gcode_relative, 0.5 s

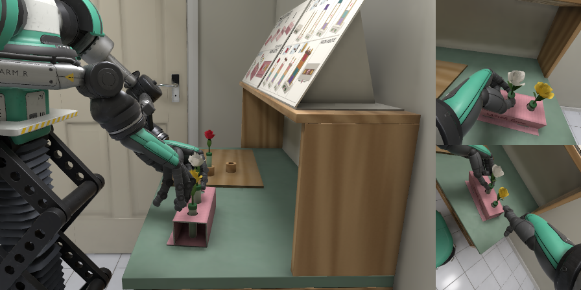R 366 -251 902, -13 -8 -99, 84 53 -15, 0, tips 64 96 80, 21 63 125, -2 93 117, -13 90 122, -32 88 110. L 427 -58 858, 33 -59 -74, -90 -44 -5, 6, tips 15 -32 124, 15 -60 126, 6 -45 63, -10 -42 56, -22 -42 50. Base. Camera 504 -777 1136, -4 97 -24, 100 4 1

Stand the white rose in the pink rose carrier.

T2 G91 G1 X0.0 Y-0.4 Z-19.3 A0.0 B0.0 C0.0 S0.0
